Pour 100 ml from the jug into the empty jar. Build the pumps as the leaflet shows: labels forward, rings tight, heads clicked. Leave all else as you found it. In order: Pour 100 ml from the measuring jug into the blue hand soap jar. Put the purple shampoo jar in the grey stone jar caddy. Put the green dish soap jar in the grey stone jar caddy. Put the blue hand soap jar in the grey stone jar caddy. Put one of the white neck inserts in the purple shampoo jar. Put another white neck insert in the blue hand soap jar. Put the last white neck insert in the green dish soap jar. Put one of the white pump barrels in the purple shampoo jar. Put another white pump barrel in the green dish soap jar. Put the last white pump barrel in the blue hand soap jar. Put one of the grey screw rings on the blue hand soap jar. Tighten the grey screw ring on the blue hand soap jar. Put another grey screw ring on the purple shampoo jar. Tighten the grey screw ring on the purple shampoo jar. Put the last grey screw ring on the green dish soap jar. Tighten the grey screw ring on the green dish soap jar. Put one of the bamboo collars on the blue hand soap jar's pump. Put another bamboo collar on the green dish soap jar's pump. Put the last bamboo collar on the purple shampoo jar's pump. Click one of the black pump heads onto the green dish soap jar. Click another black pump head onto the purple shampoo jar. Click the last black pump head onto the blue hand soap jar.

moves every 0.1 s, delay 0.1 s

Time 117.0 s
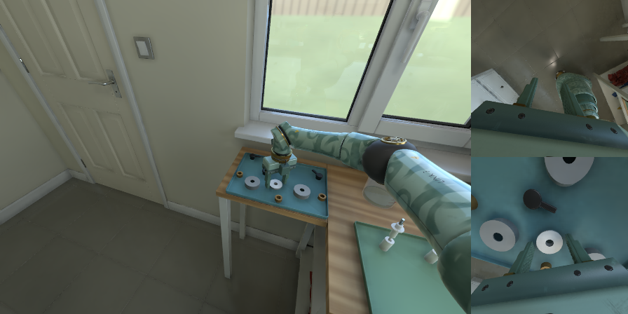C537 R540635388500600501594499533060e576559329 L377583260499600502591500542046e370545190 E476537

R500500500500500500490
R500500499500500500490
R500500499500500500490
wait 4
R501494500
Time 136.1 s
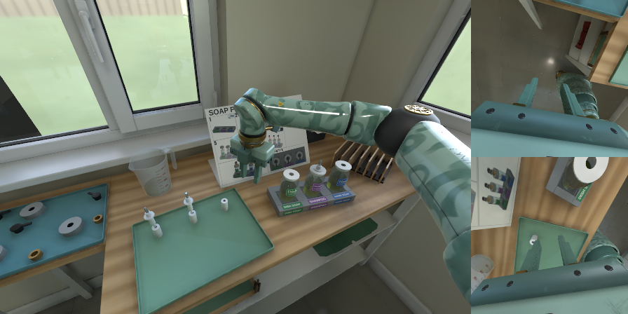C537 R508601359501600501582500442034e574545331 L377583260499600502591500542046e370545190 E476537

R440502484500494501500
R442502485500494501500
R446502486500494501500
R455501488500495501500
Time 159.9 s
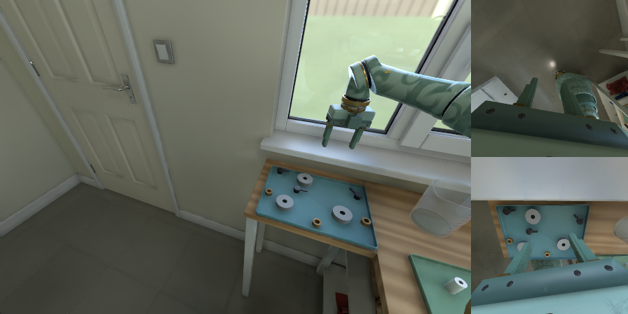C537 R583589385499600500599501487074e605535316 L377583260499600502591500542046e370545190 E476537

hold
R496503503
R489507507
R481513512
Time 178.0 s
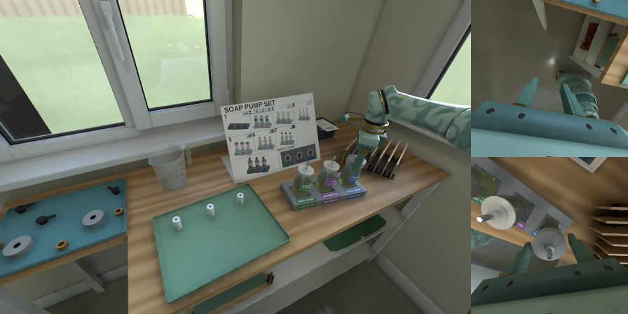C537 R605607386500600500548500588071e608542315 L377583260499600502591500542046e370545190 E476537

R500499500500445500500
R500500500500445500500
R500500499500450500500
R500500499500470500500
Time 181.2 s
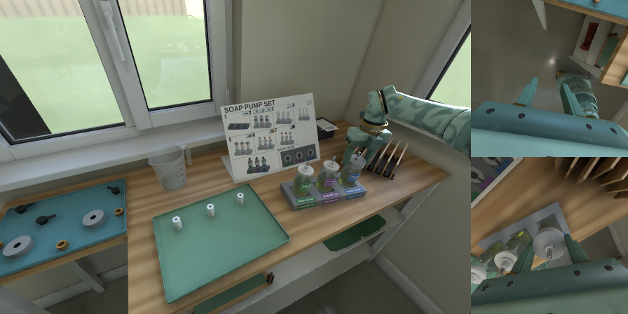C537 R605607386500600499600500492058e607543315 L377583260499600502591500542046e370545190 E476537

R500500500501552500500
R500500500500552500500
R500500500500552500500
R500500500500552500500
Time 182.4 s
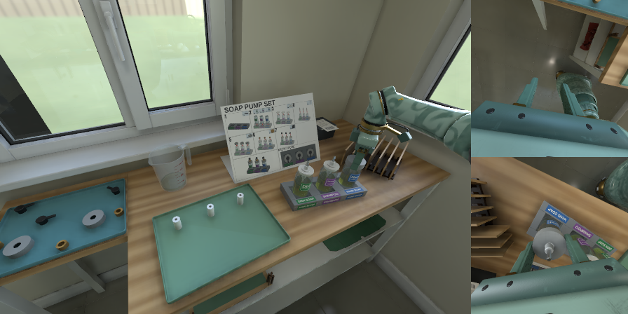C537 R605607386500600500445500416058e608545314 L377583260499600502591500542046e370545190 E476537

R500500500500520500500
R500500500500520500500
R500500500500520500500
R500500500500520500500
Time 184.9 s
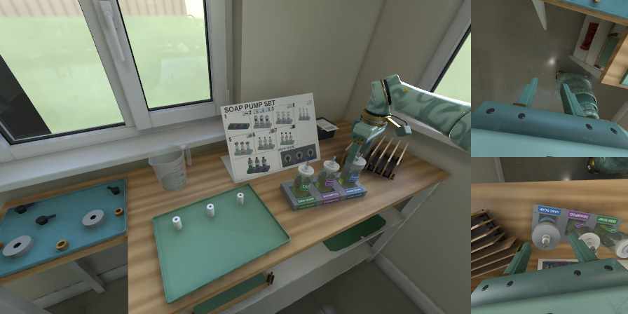C537 R602598385500600500422500437074e609543314 L377583260499600502591500542046e370545190 E476537

R461480488500458500500
R451488484499452500500
R445496482499449500500
R444501482500449500500
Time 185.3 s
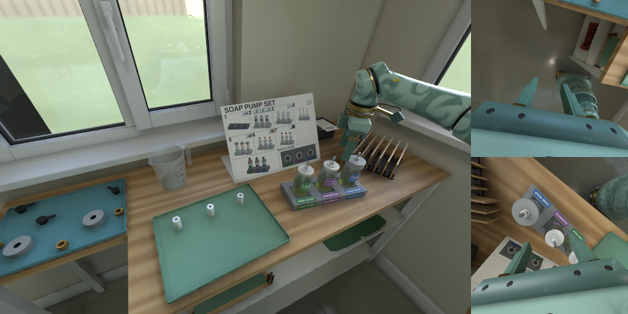C537 R585591380500600500476500403074e610540313 L377583260499600502591500542046e370545190 E476537

R443503482500448500500
R442504482499448501500
R445508483499450501500e484496513
R450514484500452500500
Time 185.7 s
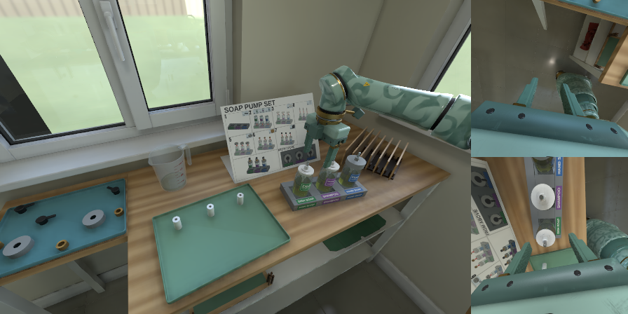C537 R560593373501600500550500414074e606539316 L377583260499600502591500542046e370545190 E476537

R458524486500452501500
R467534489499455501500
R478538493500460501500
R486536495500466501500
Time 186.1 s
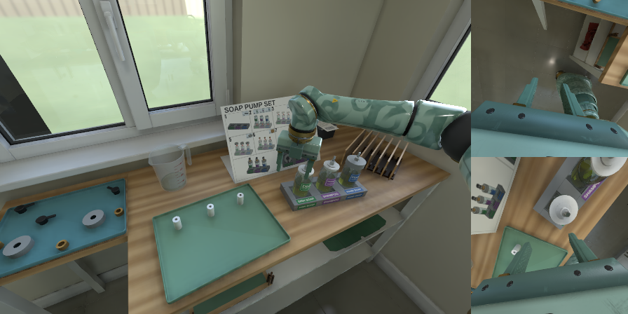C537 R544604367501600500594500466074e599541321 L377583260499600502591500542046e370545190 E476537

R493532497500477500500
R497528499500487500500
R499522499500494501500
R500516500
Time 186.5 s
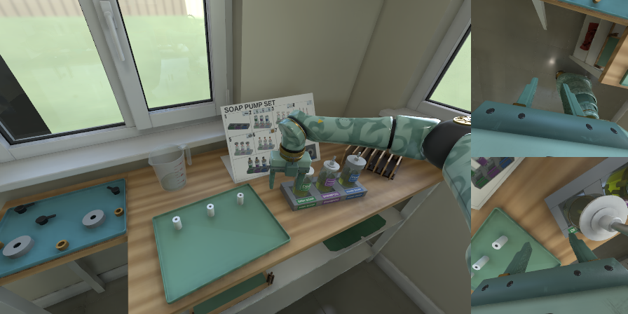C537 R541618366501600500600499496074e596546323 L377583260499600502591500542046e370545190 E476537

R500508500
hold
hold
hold
hold
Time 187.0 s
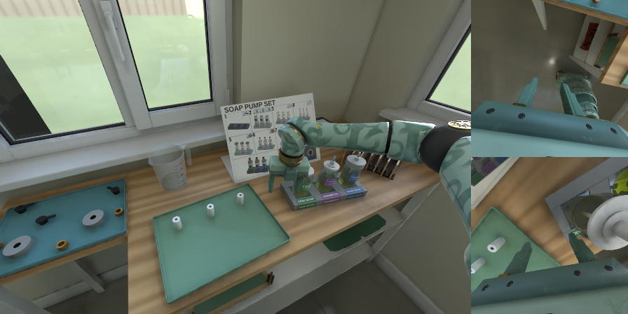C537 R541621366500600500600500496074e595548323 L377583260499600502591500542046e370545190 E476537

B502503504
B505507512
B508512521
B511517530
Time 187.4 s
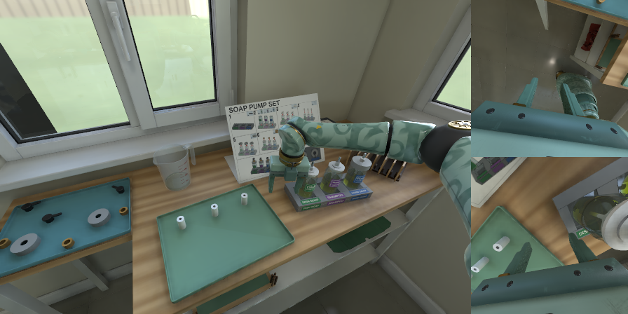C537 R540621366500600500600500496074e596548322 L377583260499600502591500542046e370545191 E476537

B514522538
B517526544
B520531551
B521534557
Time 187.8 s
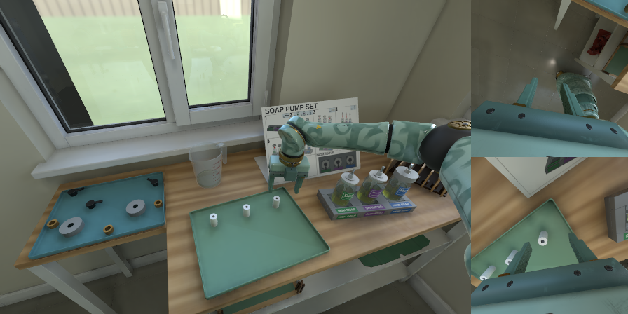C537 R540621366500600500600500496074e595548323 L377583260499600502591500542046e370545190 E476537

B522537561
B524539565
B525540567
B525541569
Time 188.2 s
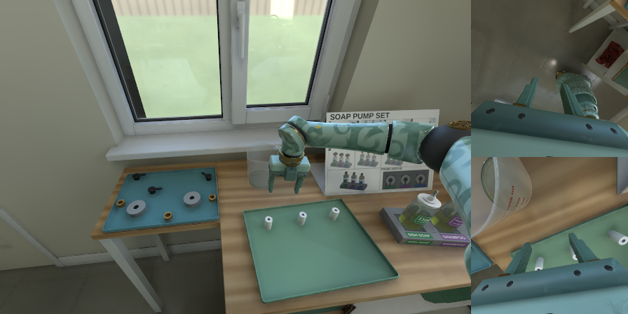C537 R541621366500600500600500496074e600548320 L377583260499600502591500542046e372545193 E476537

B525541569
B524540567
B524539565
B523538563
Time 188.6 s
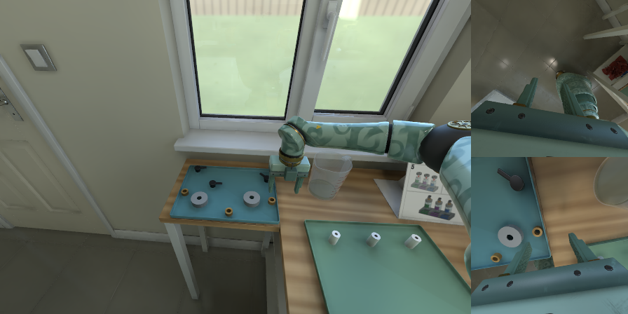C537 R541621366500600500600500496074e600548320 L377583260499600502591500542046e372545193 E476537

B521535559
B519531552
R502499499501500500500 B517527546
B515523539
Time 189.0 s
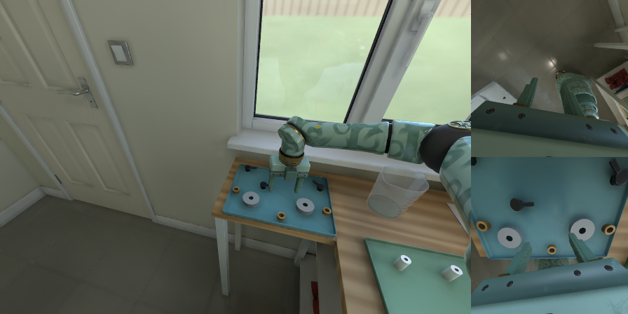C537 R541621366500600500600500496074e599548321 L377583261500600502591500542046e372545192 E476537

B512519531
B509514523
B506508515
hold
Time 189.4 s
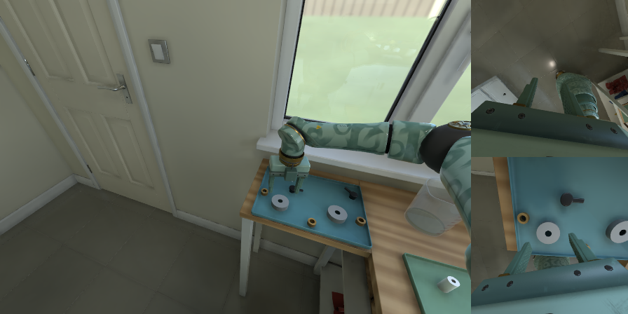C537 R541621366500600501600500496074e596548323 L377583260500600502591500542046e371545190 E476537

hold
hold
hold
hold
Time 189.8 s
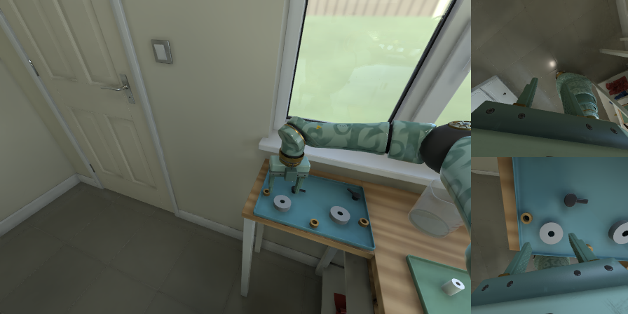C537 R541621366500600501600500496074e595548323 L377583260499600502591500542046e370545190 E476537

hold
hold
hold
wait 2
R501504499
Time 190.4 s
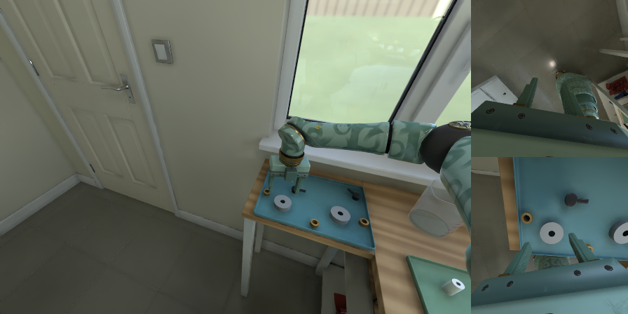C537 R541621366500600501600500496074e595548323 L377583260499600502591500542046e370545190 E476537

R502509498
R503518498
R504525497
R502527497
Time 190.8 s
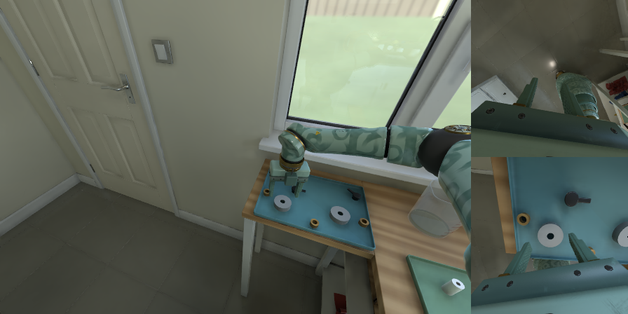C537 R542626366500600501600500496074e595550323 L377583260499600502591500542046e370545190 E476537

R501524499500501500500
R501518500
R500511499
R500505499
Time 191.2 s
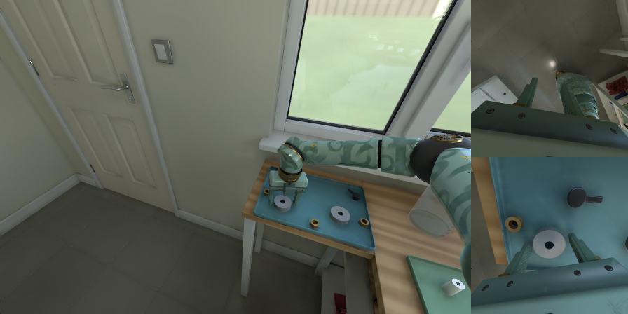C537 R542636365500600500600500495074e594554323 L377583260499600502591500542046e370545190 E476537

hold
hold
R500499500500500500460
R500499500500500500460
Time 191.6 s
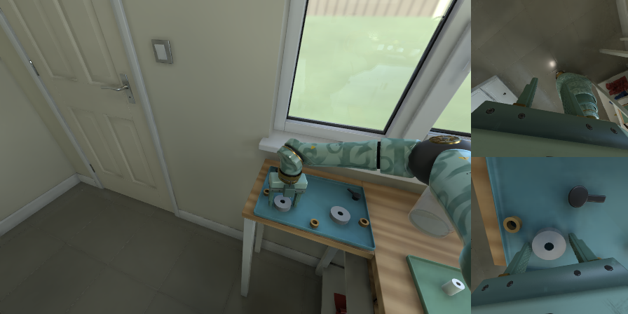C537 R542637365500600500600500495068e594555323 L377583260499600502591500542046e370545190 E476537

R500499500500500500460
R500499499500500500490
R500499499500500500490
R501500500500500500490
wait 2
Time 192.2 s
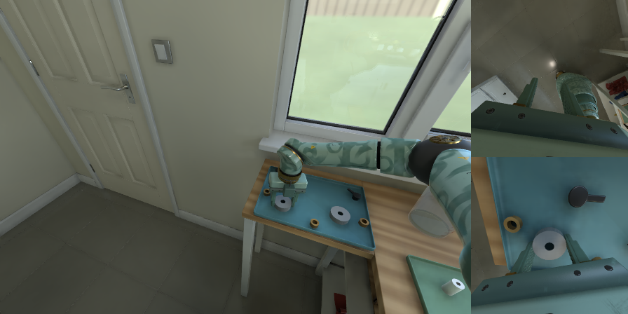C537 R542637365500600500600500495057e594555323 L377583260499600502591500542046e370545190 E476537

hold
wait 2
R500494499
R501487500500498500500
R503482501500491500500
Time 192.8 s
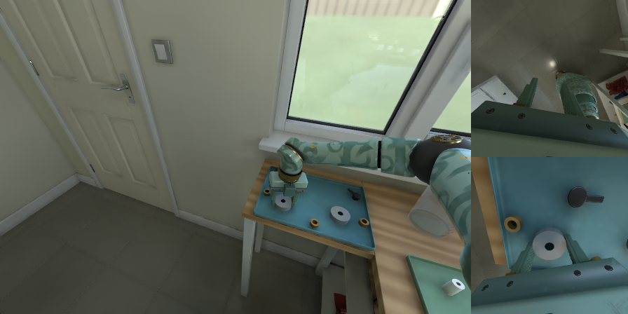C537 R542635365500600500600500496057e594555323 L377583260499600502591500542046e370545190 E476537

R506479502500483500500
R512475504500474500500
R518470506500466500500
R526467509500459500500
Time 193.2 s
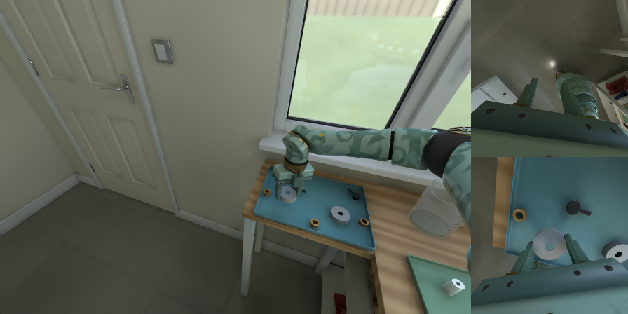C537 R546625367500600501597500526057e597550322 L377583260499600502591500542046e370545190 E476537

R532466512500454500500
R535466513500451500500
R537468514500451499500
R538468514500450499500
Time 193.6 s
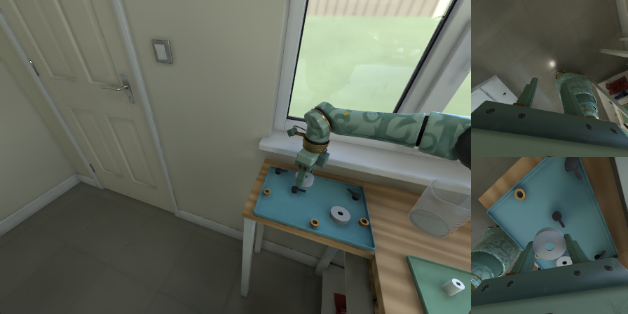C537 R557613371500600501566500575057e604543318 L377583260499600502591500542046e370545190 E476537

R537468514499451500500
R534470513499454500500
R531473511500459499500
R526478509501466499500
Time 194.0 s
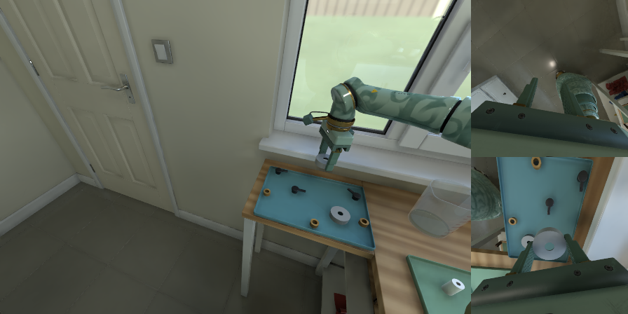C537 R575598378499600500493500600057e608538314 L377583260499600502591500542046e370545190 E476537

R520483507500473500500
R514489505500481500500
R508493503500489499500
R504496502500495499500
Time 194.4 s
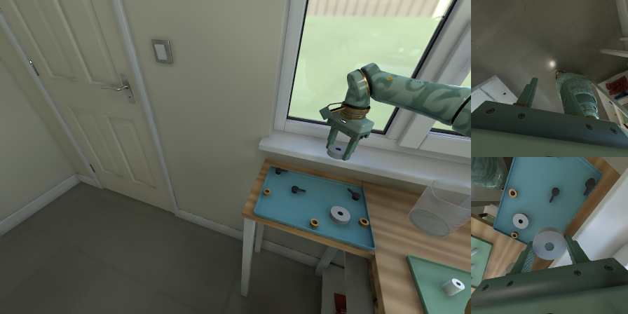C537 R582592380499600500459500591057e609536313 L377583260499600502591500542046e370545190 E476537

hold
hold
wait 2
B500500499
B496496492
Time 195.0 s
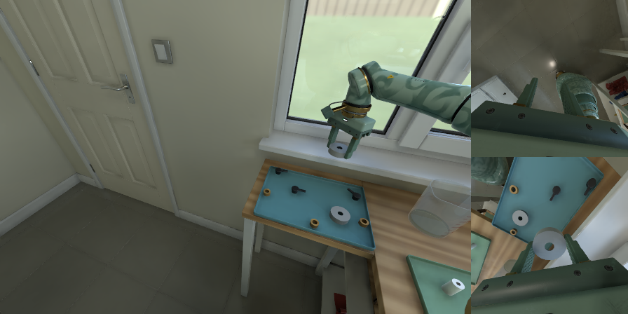C537 R583591381500600500457500590057e608535314 L377583260499600502591500542046e370545190 E476537

R500500499 B489489477
B480482461
B473476448
B468472438
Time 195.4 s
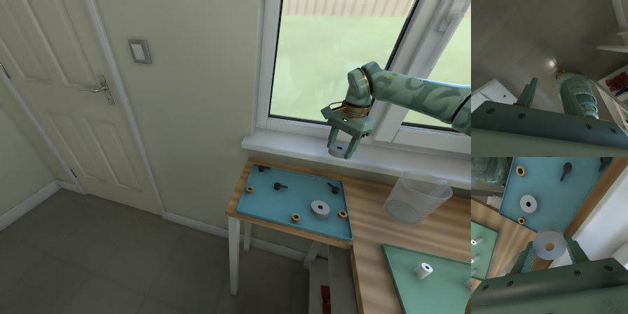C537 R583591381501600500457500590057e605535316 L377583260500600502591500542046e369545187 E476537

B465470432
B465470432
B467472436
B471475443
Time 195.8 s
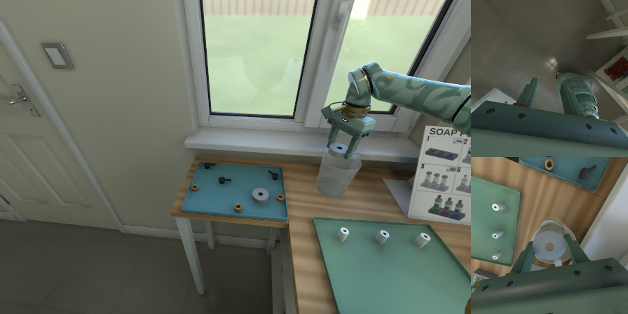C537 R583592381500600500457500590057e603535317 L377583260499600501591500542046e368545187 E476537

B477480455
B485486469
B493493485
B497494490
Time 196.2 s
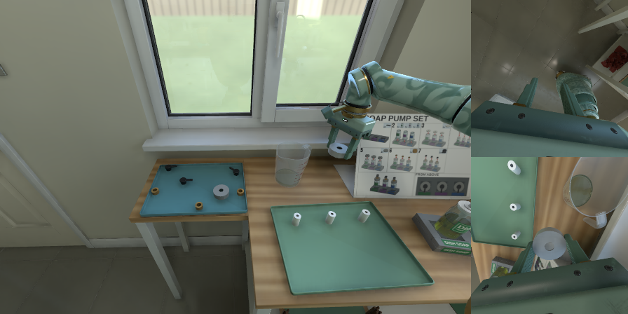C537 R583592381500600500457500590057e607535314 L377583260499600502591500542046e369545189 E476537

B495488482
B490479466
B486471451
B483465441
